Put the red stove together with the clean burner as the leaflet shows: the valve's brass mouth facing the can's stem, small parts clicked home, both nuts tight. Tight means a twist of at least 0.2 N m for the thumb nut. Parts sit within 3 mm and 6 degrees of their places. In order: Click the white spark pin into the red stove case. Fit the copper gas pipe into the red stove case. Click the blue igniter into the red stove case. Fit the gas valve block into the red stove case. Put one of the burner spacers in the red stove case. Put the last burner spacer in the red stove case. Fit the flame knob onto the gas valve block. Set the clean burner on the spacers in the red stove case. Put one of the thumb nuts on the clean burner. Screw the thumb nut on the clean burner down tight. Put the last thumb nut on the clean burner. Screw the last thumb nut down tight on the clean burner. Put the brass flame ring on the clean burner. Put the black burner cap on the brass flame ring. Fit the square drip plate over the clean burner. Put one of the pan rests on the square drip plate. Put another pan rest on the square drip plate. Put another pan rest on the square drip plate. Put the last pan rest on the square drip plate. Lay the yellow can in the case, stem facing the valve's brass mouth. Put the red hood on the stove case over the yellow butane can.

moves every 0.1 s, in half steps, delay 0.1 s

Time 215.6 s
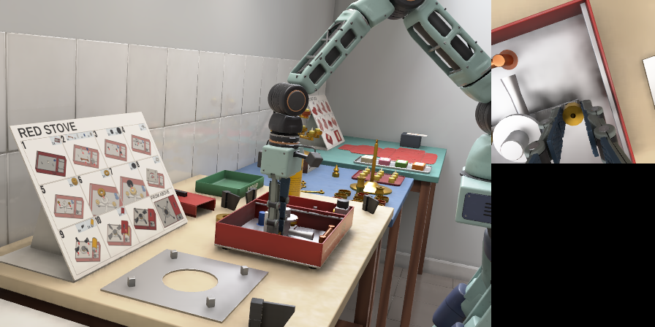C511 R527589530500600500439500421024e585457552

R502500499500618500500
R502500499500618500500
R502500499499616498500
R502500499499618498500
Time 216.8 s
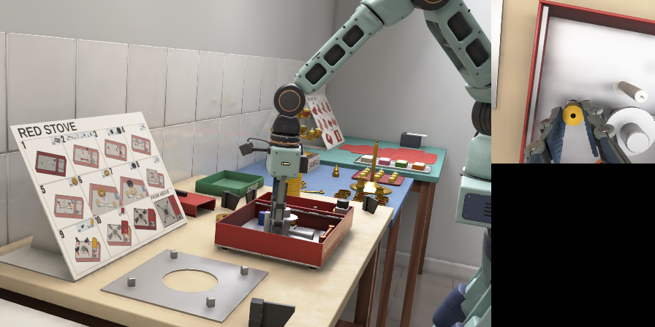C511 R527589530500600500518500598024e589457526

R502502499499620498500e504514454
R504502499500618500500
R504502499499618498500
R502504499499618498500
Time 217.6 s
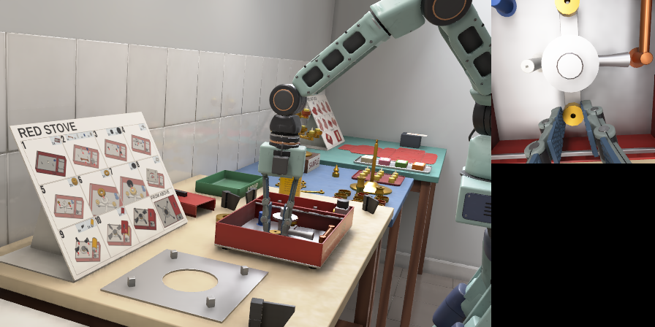C511 R527589530500600500592500461024e592464508

R502504499501614497500
R502504499499600498500
R502504499499576498500
R502504499499542498500
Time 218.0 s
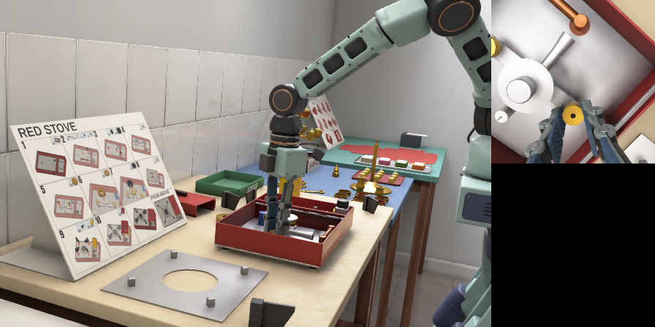C511 R527588530499600500542500409024e593468501

hold
hold
R502502499499500496510
R502498499499492496500
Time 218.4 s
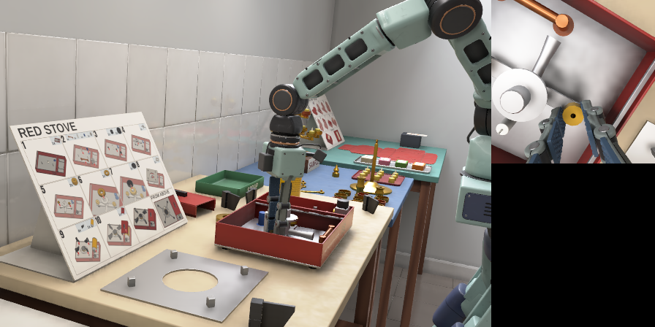C511 R527589530500600500536500407026e593469501

R503490501499452498500e499490511
R501484502500412500500
R500488500500392500500
R498494501498390501500
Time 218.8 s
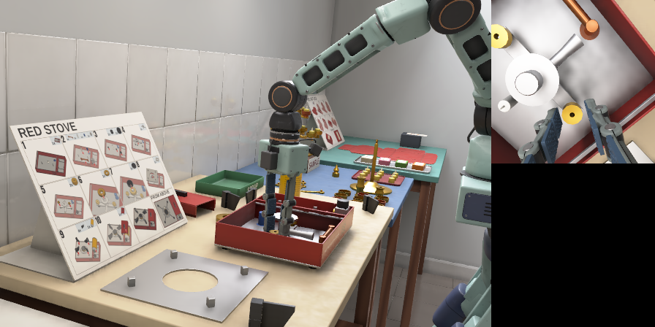C511 R527586530501600500572499431034e593466503

R498496501498390501500
R500498500498390501500
R500498500499390503500
R501498502499390503500
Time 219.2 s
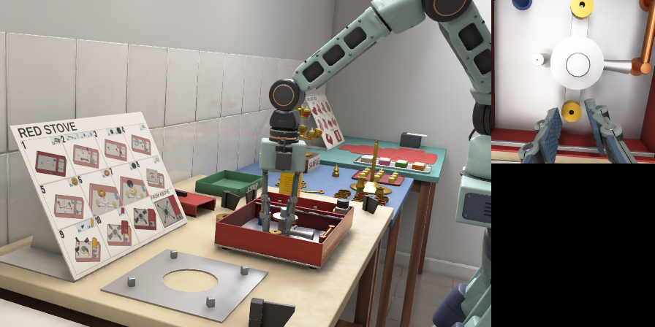C511 R527586530501600500598499518034e592459514

R501498502500392500500e495488531
R500500500500390500500
R499500498500390500500
R501500502498392501500
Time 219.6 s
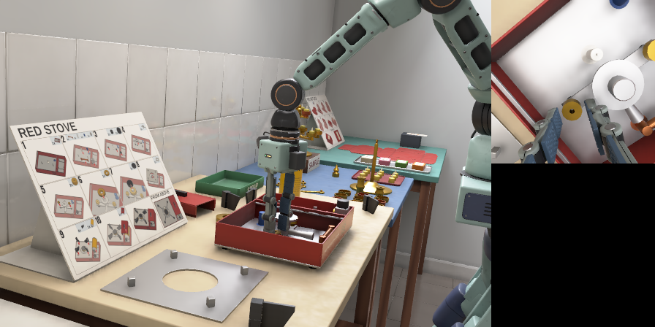C511 R527586530501600500553499585034e591457522

R501500502498392501500
R500498500498390501500
R502498499500390500500
R500500500500390500500e497496530
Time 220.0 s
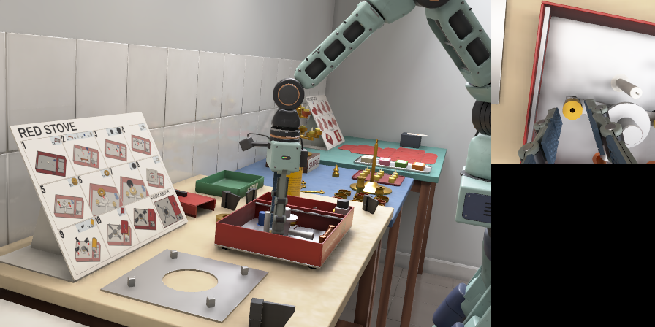C511 R527586530501600500475500597034e590455530

R500500500498390501500
R500500500498392501500
R501498502501392502500
R500500500501390502500
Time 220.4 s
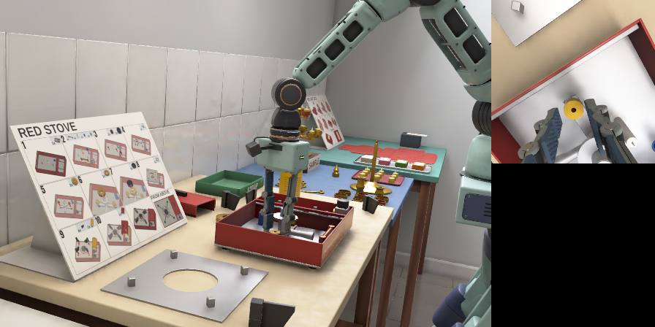C511 R527586530501600500417501555034e589454536

R500504500500390500500
R500510500500392500500
R500514500498392501500e487508532
R502514499498400501500
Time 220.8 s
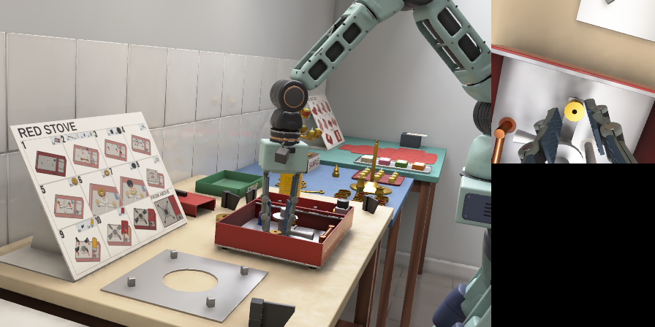C511 R527587530501600500403501475034e588455544

R502508499500438500500
R500504500500478500500
R500500500
hold
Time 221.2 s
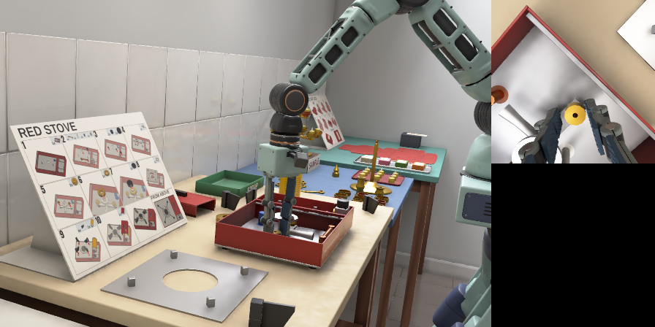C511 R528589530501600500419501441034e586456548

R500500500500502500480
R497500499
R497500497500508500500
R502500499499548498500
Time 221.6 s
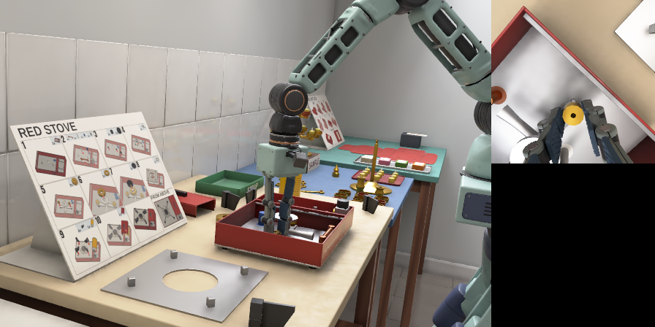C511 R527589530501600500419501442026e586456548

R502500499499594498500
R502500499502616499500
R502502499502618499500
R503502501501618497500
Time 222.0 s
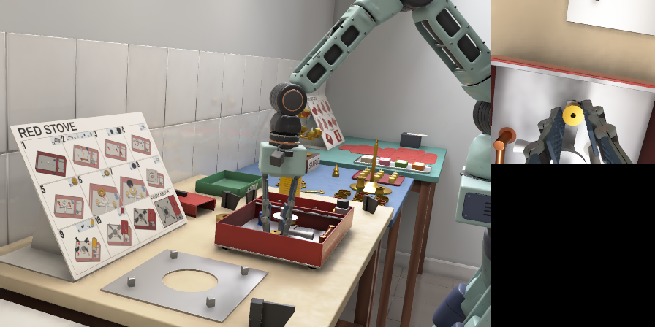C511 R527589530500600500402500518025e587455541

R503502501501616497500e506504454
R503502501501618497500
R502502499501616497500
R502502499499618498500
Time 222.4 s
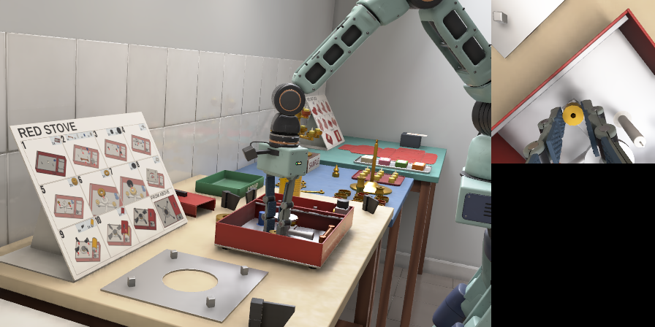C511 R527589530500600500442500582025e588456534

R504502499499618498500
R504502499499618498500
R504502499501620497500e504514453
R504502499501616496500
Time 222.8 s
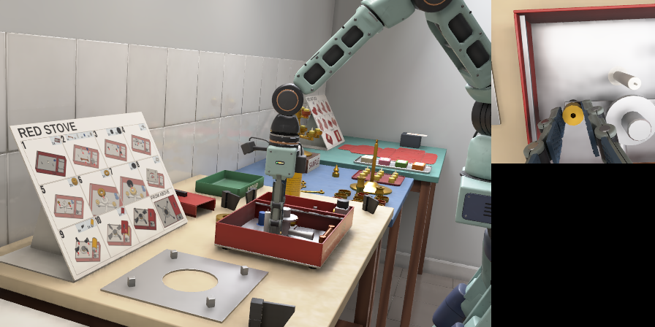C511 R527589530500600500538500593025e590457523

R504502499499614498500
R504502499502590499500
R504502499501568497500e502514468
R502502499499558498500
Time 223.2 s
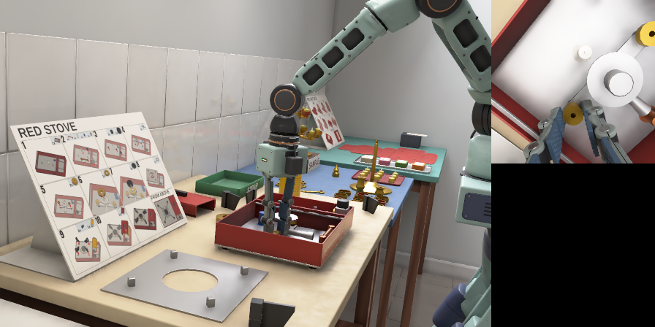C511 R527589530500600500589500546025e590460516

R502504499499554498500
R502504499501554497500
R502504499501554497500
R504504499502554499500
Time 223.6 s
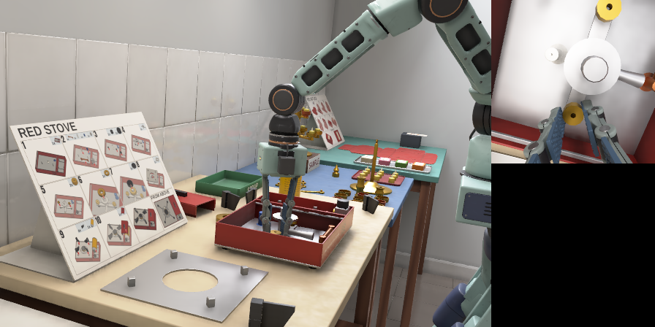C511 R527589530501600500600499507025e591462512

R504504499502554499500
R502504499499556498500
R502504499499556498500
R502504499501556497500e503516476
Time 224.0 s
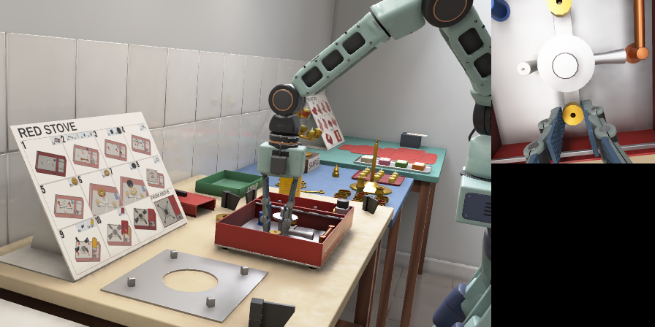C511 R527589530501600499594499465025e591464508

R502502499501554497500
R503502501499554498500
R503502501499552498500
R502502499501540497500
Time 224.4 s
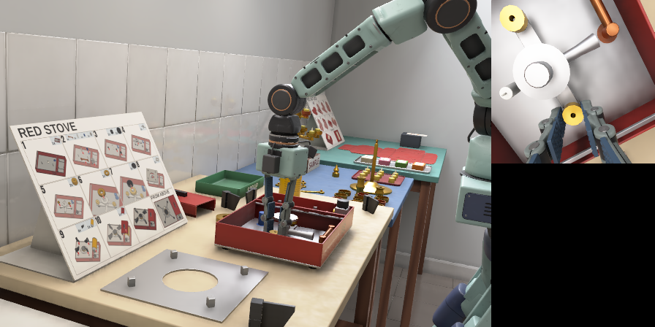C511 R527589530501600499576499435024e592466505

R500500500500490500500
hold
hold
hold
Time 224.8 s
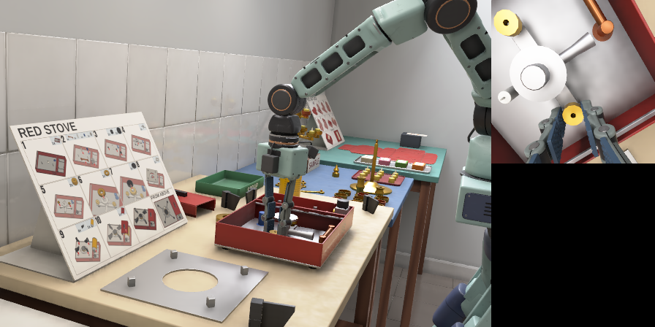C511 R527589530501600500575499434024e592466505

hold
R500500500500514500500
R500500500500526500500
R500500500500522500500
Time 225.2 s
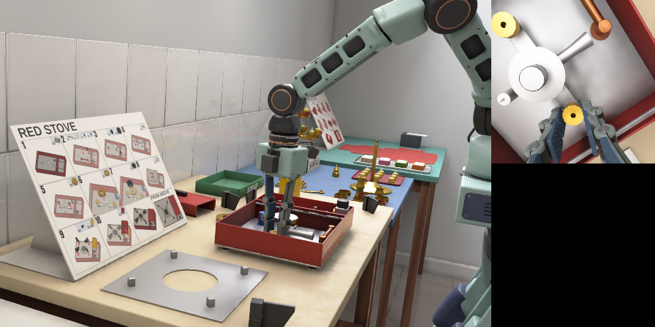C511 R527589530500600499569499428024e592466504

hold
hold
R500500500500504500540
R500500500500502500540
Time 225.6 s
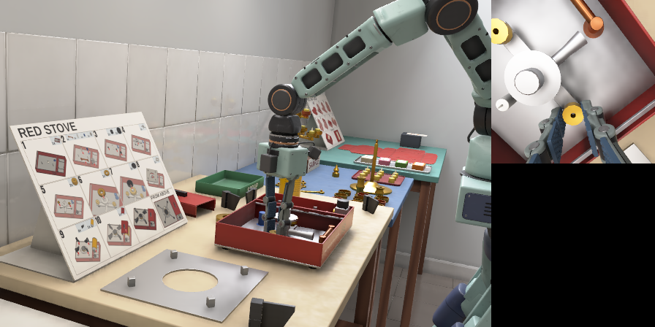C511 R527589530500600499567499425024e592467504

R500500500500502500540
R500500500500502500539
hold
hold
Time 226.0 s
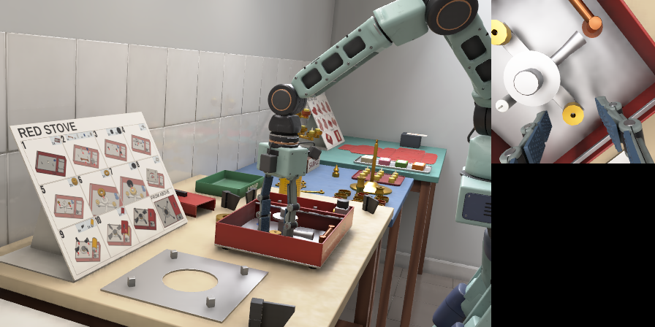C511 R527589530500600499566499425074e592467504

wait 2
R500498500
R500480500500496500500
R499460503500490500500
R494440513500474500500
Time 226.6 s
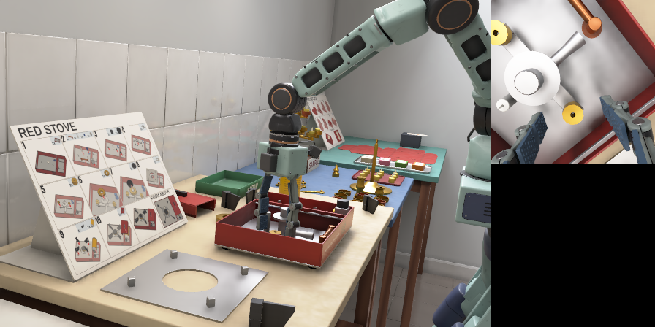C511 R527586530500600499567499426074e594464504

R487430525500456500500
R474430550500444500500
R463442573500436500500e482484554
R454460591500434500500e465498562
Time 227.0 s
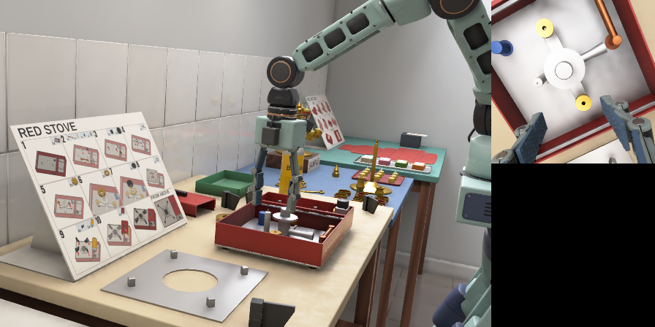C511 R524573536500600500585500448074e595458511

R451478600500432500500e457510569
R449496601500432500500
R448510599501434502500
R451524596501432502500
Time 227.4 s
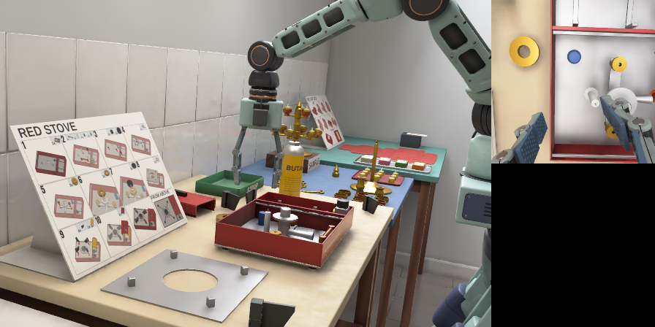C511 R512568559501600500600499503074e583462530

R454538591501434502500
R461552574501440502500
R470562558501444502500
R481564538499452504500
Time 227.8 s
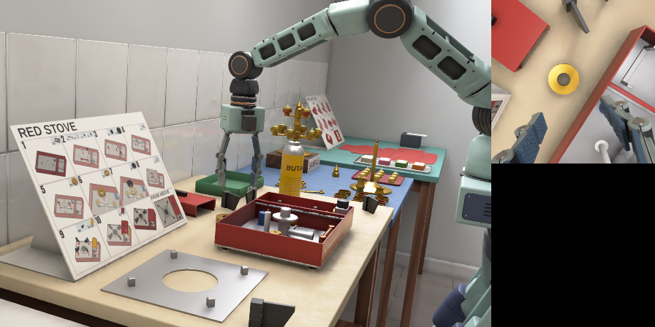C511 R503577578502600500587499549074e573473544

R490558520499462504500
R496544506501472502500
R496532501503480501500
R498518501501490502500
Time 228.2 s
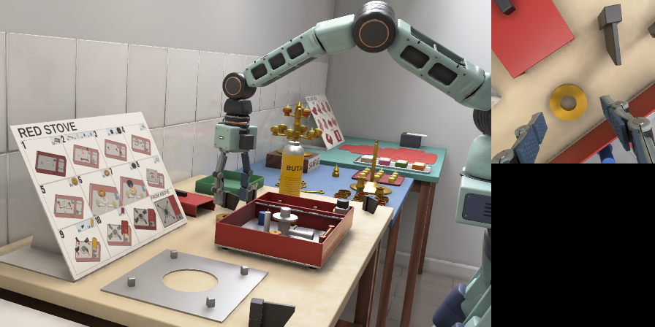C511 R501588582501600500571500570074e571478548

hold
hold
hold
R494512496
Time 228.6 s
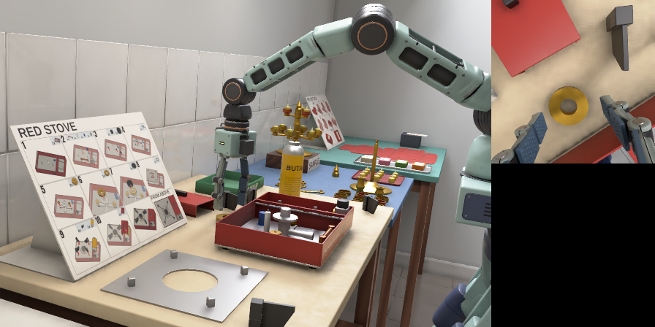C511 R501590582500600500569500572074e571478548

R491526490502498499500
R494532494
R497526497
R500520500
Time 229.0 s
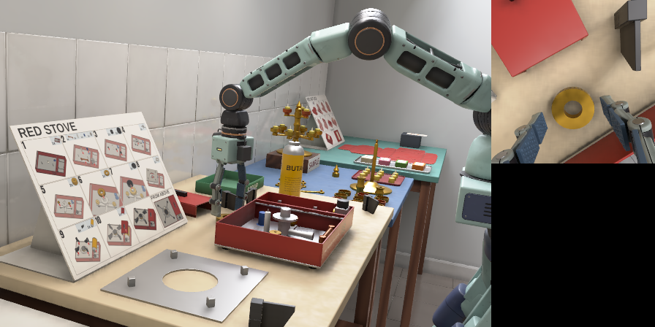C511 R500594581501600501568499573074e569481548

R500514500
R500508500
hold
hold
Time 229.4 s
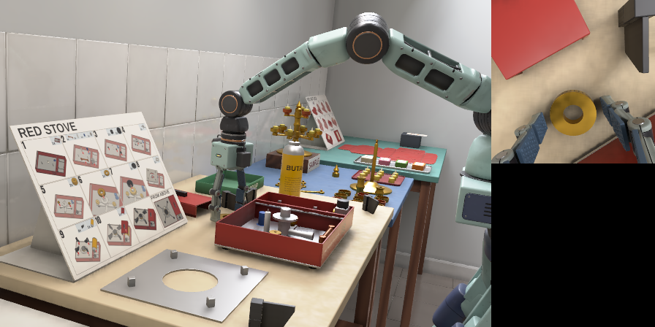C511 R500597581500600501568499573074e568483548

hold
R500500500500500500471
hold
hold
hold
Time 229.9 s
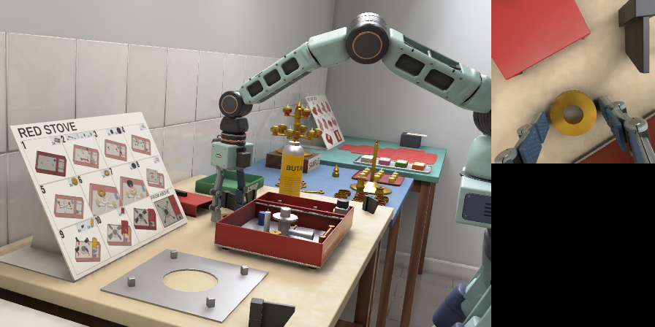C511 R500597581500600501568499573058e568483548

hold
hold
R500490500
R500470500500498500500e506486492
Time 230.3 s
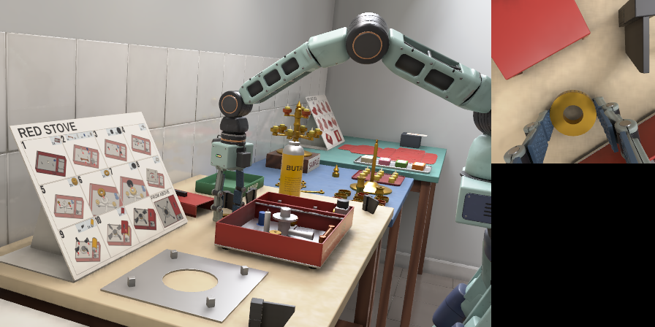C511 R500597581500600501568499573056e568483548

R504442494500494500500
R512418486500488500500
R530410469499484498500
R552410447499482498500
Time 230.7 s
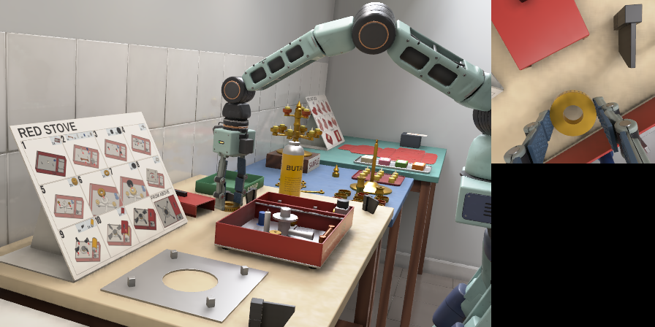C511 R501584579500600501564500577056e574471545

R570424425499480498500
R581446413501478497500
R583468412501480497500
R580486415499482496500e563448461
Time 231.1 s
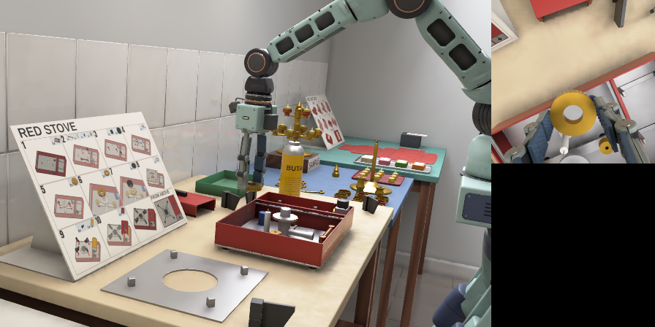C511 R514570565499600501553500585056e586456538

R570498425499484496500
R556508440499486498500
R543516457499490498500
R525522475499492498500
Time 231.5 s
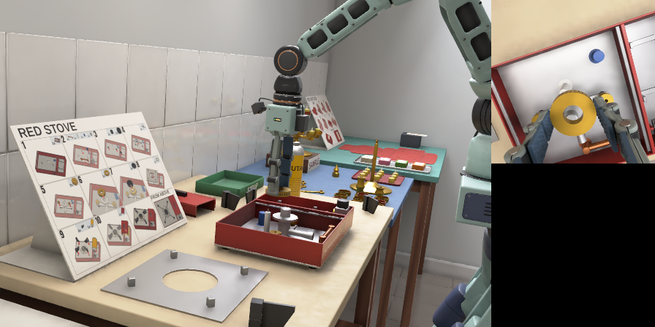C511 R531569547500600501541499591056e599447530

R512520486
hold
hold
hold
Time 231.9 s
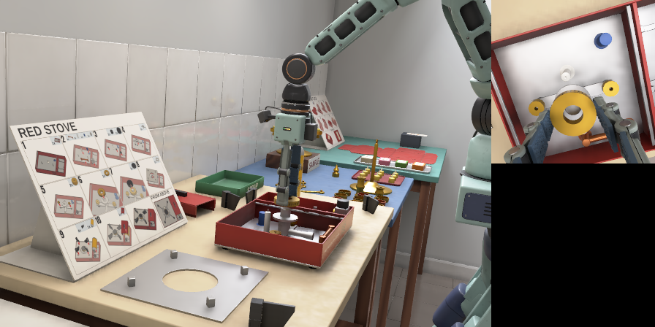C511 R533573545501600500539499592056e599447530

R500502500
R500506500
R501510502
R499510503
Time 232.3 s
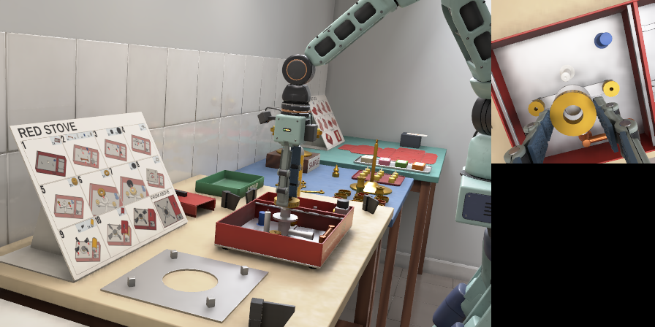C511 R533574545501600500539499592056e598447530

R499510503
R500508500
R502510499
R502510499
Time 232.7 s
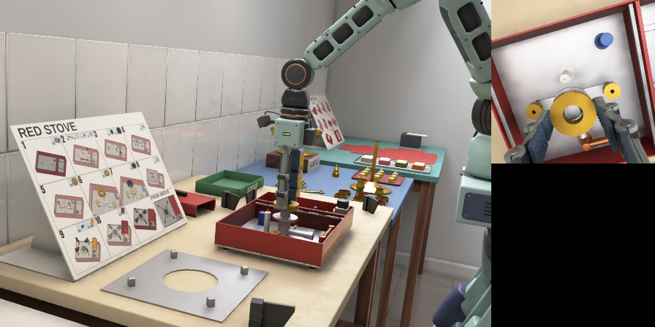C511 R533576545501600500539499592056e597448530

R500510500
R500510500
R500510500
R501510502
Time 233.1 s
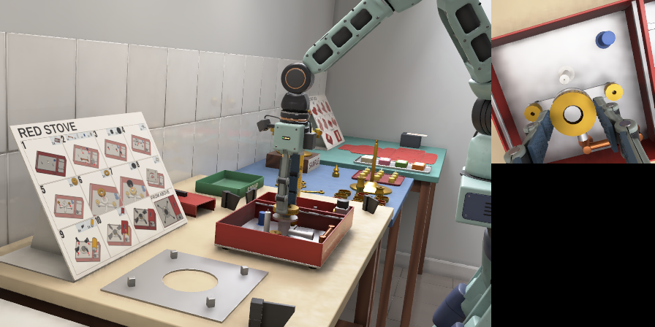C511 R533578545501600500539499592056e596449530

R501510502
R500510500
R500508500
hold
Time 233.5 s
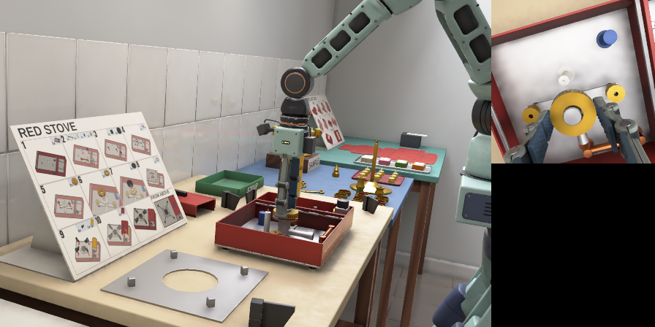C511 R533580545501600500539499592056e595450530

hold
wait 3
R500502500500500500520
hold
hold
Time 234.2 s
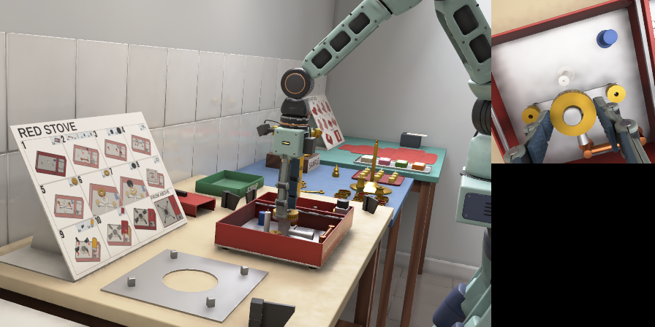C511 R533581545501600500539500592064e595450530

hold
hold
hold
R499490503
R501472502
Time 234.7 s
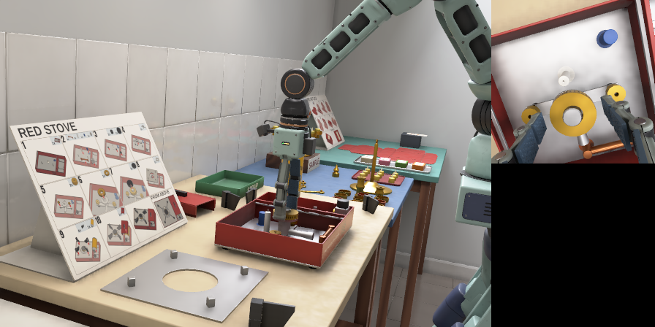C511 R533580545501600500539499592076e595450530

R504460520500506500500
R510460551500514500500
R513470584500518500500
R518482608500522500500
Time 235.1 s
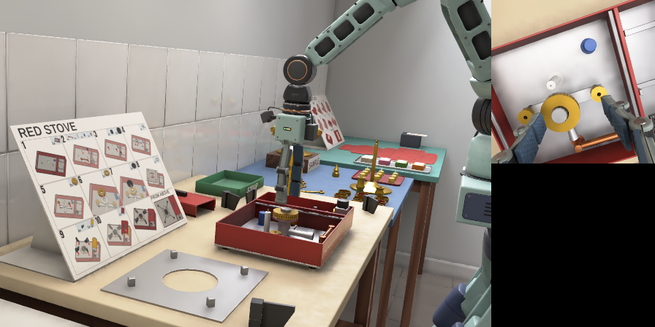C511 R535572556501600500547500588076e599446534

R520492620500524500500e493500538
R522498625500526500500
R522504625502526499500
R521508623502526499500
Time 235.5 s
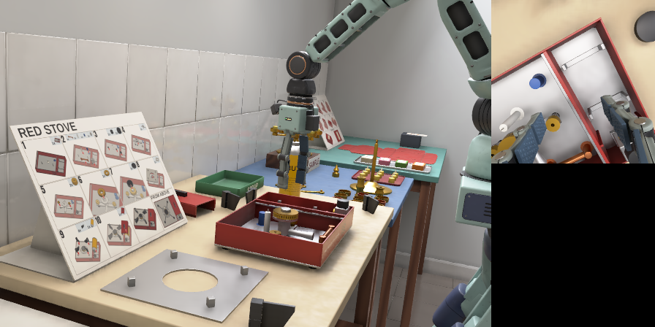C511 R539571579500600500561500579076e598446541

R519514624500526500500
R518520620500524500500
R520528613503524501500
R517536598503522501500
